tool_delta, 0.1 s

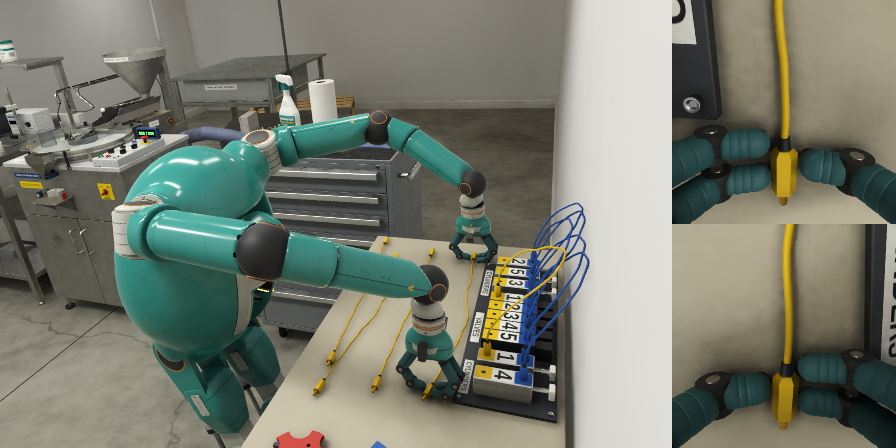R 112 739 772, -2 100 -7, 89 -1 -45, 15, tips 0 -16 128, 12 16 129, -12 15 130. L 312 739 1256, 5 100 6, -93 3 37, 15, tips 0 17 128, 12 -16 129, -12 -15 130. Base. Camera 737, -4 43 90, 100 10 0

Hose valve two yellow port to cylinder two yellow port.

R500500508501499500495t500502501i500497501m500495500 L500500508500499500495t500499501i500503502m500504500 B500500500
